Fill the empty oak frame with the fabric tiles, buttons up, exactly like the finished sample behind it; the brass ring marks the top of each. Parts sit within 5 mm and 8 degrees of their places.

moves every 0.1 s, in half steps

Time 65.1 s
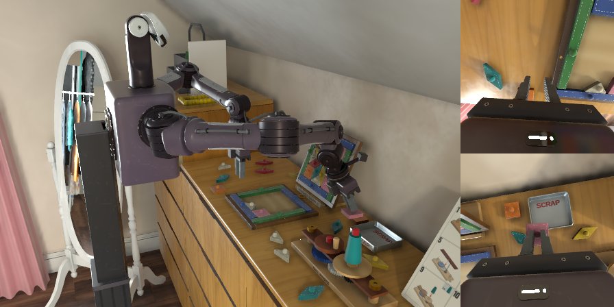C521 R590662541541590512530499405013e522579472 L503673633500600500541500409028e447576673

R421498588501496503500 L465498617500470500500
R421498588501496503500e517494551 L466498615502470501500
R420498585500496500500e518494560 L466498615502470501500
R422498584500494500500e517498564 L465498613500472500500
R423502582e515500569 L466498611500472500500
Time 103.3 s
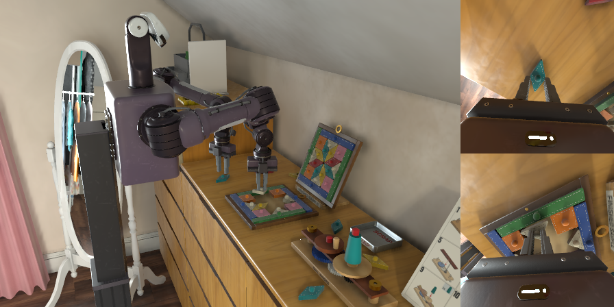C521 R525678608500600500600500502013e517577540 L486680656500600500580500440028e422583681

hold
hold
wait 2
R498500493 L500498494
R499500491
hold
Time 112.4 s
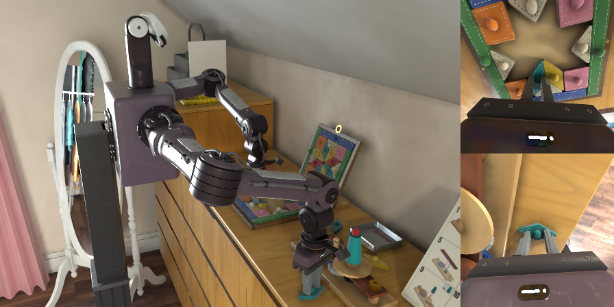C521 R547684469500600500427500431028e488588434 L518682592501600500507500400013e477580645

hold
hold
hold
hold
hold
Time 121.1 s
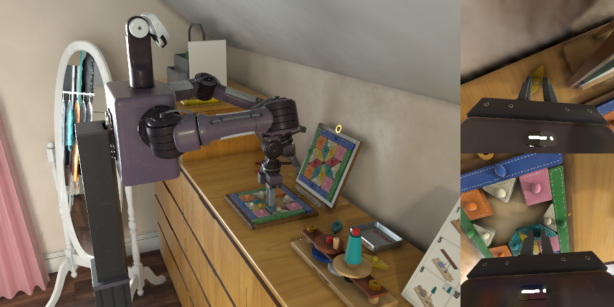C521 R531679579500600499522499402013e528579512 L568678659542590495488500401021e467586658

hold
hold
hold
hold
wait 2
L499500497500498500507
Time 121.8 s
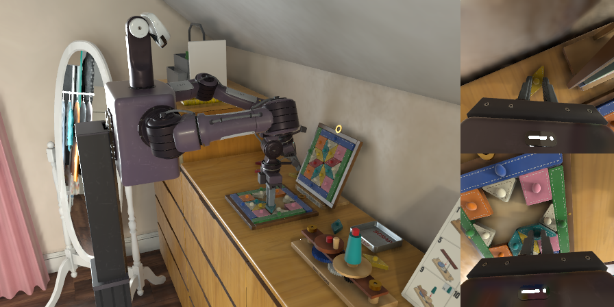C521 R531679579500600499522499402013e528579512 L569678659542590495488500401021e468586658

R496500499502498501500 L501506498
R496502499 L501508498
R497506497 L499510497502500501500
R497508497 L496510499
R497508497 L496508499
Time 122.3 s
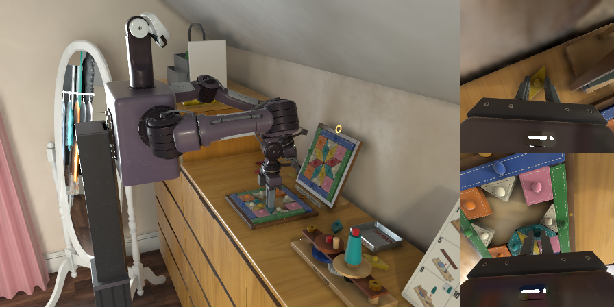C521 R531680579499600500523500403013e528580512 L570681659542591496489500401028e469588656

R496506499 L496508499
R496506499 L497508497
R496506499 L497506497
R497504497 L497502497
R499502497 L497500497
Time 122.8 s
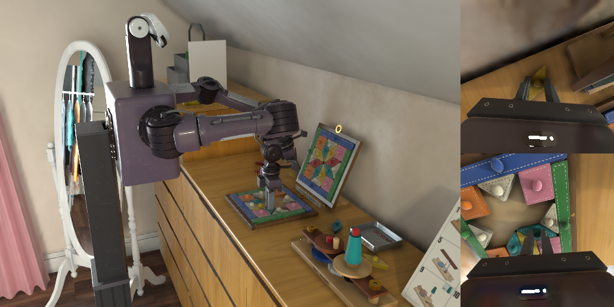C521 R530682580499600500523500403013e528581512 L570683659542591496489500401028e470590656

hold
hold
R499500497501500498515 L496498499500500500471
hold
hold
hold
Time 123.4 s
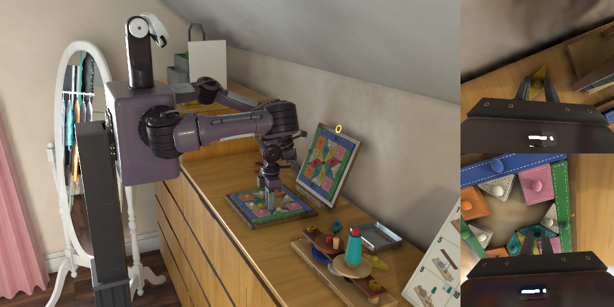C521 R530682580500600500523500403016e528581512 L569683659542591496489500401028e470590656

R498500499502500501500
R496498499
hold
R499490497 L494490498
R501478496 L492476497500502500500
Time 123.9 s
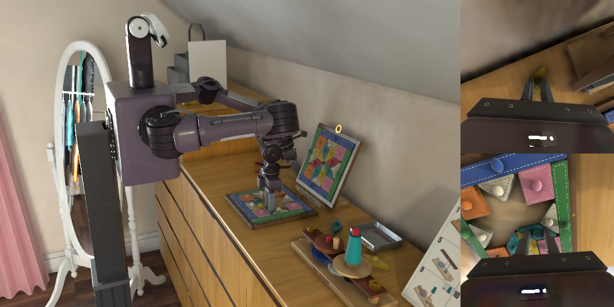C521 R530682580500600501523501403028e528581512 L569683659542591496489500401013e469589656

R510464491 L480456497500506500500
R523456485 L463438495500510500500
R537462475500498500500 L441438491500516500500
R550480467500496500500 L424452487499524502500
R567494457500496500500 L410474478499532502500
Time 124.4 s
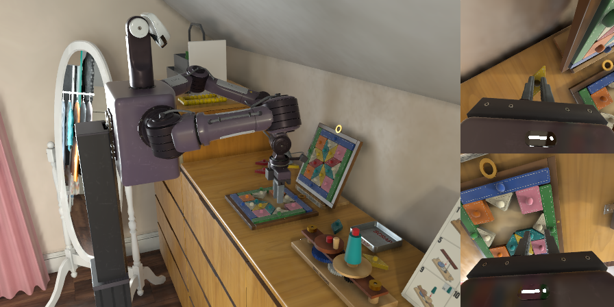C521 R539673575500600501524501403028e528576506 L558669658541591490476500403013e457579667

R581500447500496500500 L401490468499538502500
R587500436500496500500 L401500455499544502500
R590500429498494499500e499496478 L411500442498548499500
R589498422501494498500e499494485 L424498427498548499500
R584498418501494498500 L439498416499548502500
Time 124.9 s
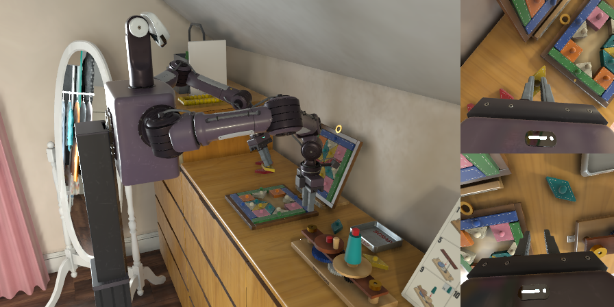C521 R561673560499600500528501404028e528574498 L535668646535590476443500418013e440575675

R579500414500494500500 L457500403501548503500
R575500412500494500500 L475500395500546500500
R571500407501494498500 L491500392500544500500e556486469
R564500402e501516485 L502500396500540500500
R558498400499496497500e502520490 L508506409500532500500
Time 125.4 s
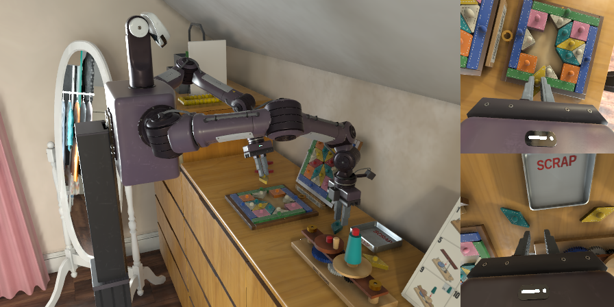C521 R585673534500600501534501406028e527576492 L528668616520591463412500453013e451572669

R553498398498494499500e503526492 L511516423498526499500
R544498403500494500500e504528501 L510526444498518499500
R534500412500496500500 L508530467500510500500
R527504427499496497500 L502528484500504500500
R520510441499496497500 L497520497
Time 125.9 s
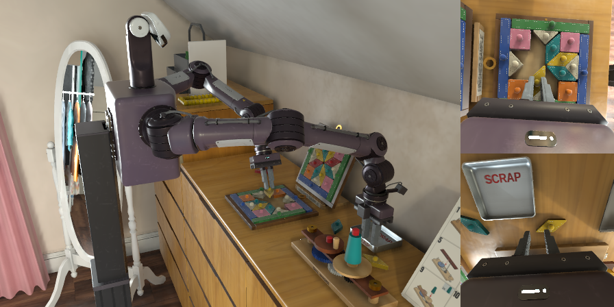C521 R597674510500600501538501407028e528581489 L532675602514591460406500467013e462575662

R510516457e505538521 L495512502
R503520475e504538523
R497522486
R495516496
hold
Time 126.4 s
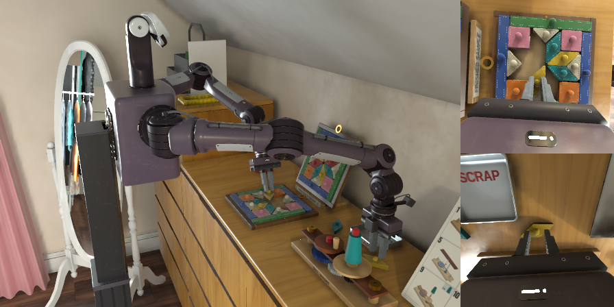C521 R601680501500600501539501408028e528587491 L532677602514591460406500467013e462576662

R493500502
R493498502
hold
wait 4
R490496503 L497500503
R488496504 L496500505
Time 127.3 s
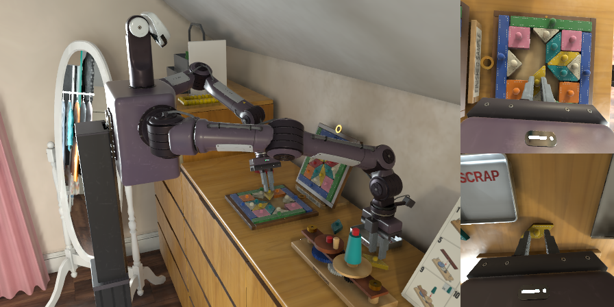C521 R601680502500600501539500408028e528587491 L532677602514591460406500467013e462576662

hold
hold
L497498501
hold
R491500501 L498500499
R489504500499498502500 L496502499
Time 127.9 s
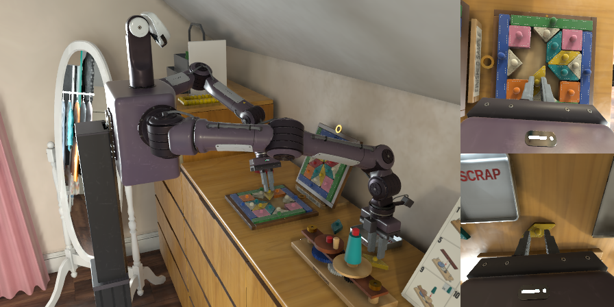C521 R600680502500600501539501408028e528587490 L532677603514591460406500467013e462576662

R490506498 L496504499501502498500
R492508499 L498506499
R492508499 L497506501
R493508502 L496504500
R493506502 L497504503
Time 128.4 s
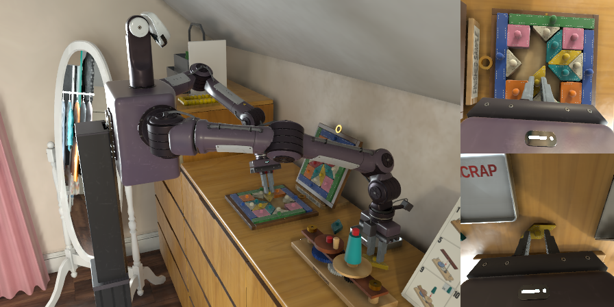C521 R600683502499600500540501408028e528589491 L532679602514591460405501468013e463577662

R493506502 L496506505
L496508505
R492500499 L498506506
L499504504
L497502501
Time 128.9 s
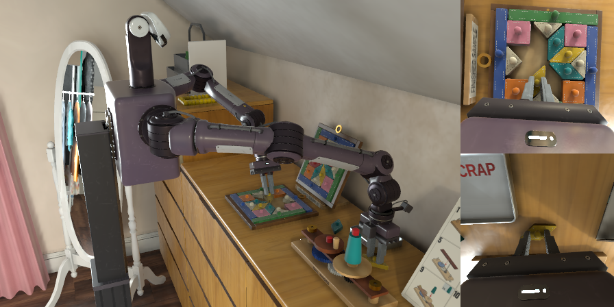C521 R600684501500600500540501408028e528589491 L532681603514591460405500468013e463578662

R493498502 L496502500
hold
hold
hold
R494498500498500499472 L496500500500500500515
hold
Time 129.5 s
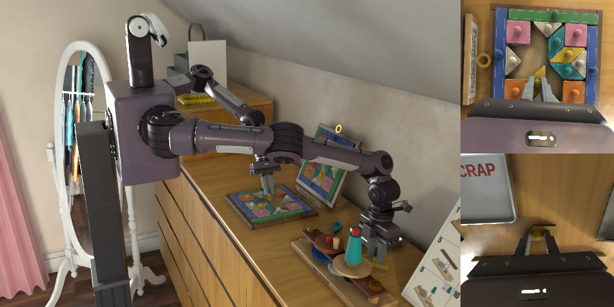C521 R600684502500600500540500408028e528589492 L532681603514591460405501468013e463578662

hold
R491496501
hold
L497498501
R493490502 L499492504
